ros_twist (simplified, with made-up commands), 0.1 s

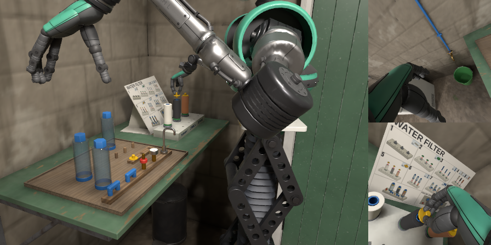R 337 -668 213, 1 0 -100, 87 -49 1, 6, tips 14 36 124, 23 57 125, 6 57 125, -10 43 56, -22 42 51. L 418 426 462, 0 0 -100, -100 0 0, 96, tips 15 12 123, 21 -106 124, 4 -106 125, -13 -107 122, -28 -104 102. Base. Camera 173 944 542, 7 -95 -30, -100 -8 1

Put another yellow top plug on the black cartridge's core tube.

right_twist: {linear: {x: -0.006, y: 0.008, z: -0.041}, angular: {x: 0.00, y: 0.00, z: 0.00}}
right_gripper: {position: 0.000}
right_thumb: {thumb_x: 0.000, thumb_y: 0.000, thumb_z: 0.000}
right_index: {index_x: 0.000, index_y: 0.000, index_z: 0.000}
right_middle: {middle_x: 0.000, middle_y: 0.000, middle_z: 0.000}
right_ring: {ring_x: 0.000, ring_y: 0.000, ring_z: 0.000}
right_little: {little_x: 0.000, little_y: 0.000, little_z: 0.000}
left_twist: {linear: {x: 0.000, y: 0.000, z: 0.000}, angular: {x: 0.00, y: 0.00, z: 0.00}}
left_gripper: {position: 0.096}
left_thumb: {thumb_x: 0.000, thumb_y: 0.000, thumb_z: 0.000}
left_index: {index_x: 0.000, index_y: 0.000, index_z: 0.000}
left_middle: {middle_x: 0.000, middle_y: 0.000, middle_z: 0.000}
left_ring: {ring_x: 0.000, ring_y: 0.000, ring_z: 0.000}
left_little: {little_x: 0.000, little_y: 0.000, little_z: 0.000}
cmd_vel: {linear: {x: 0.000, y: 0.000}, angular: {z: 0.00}}
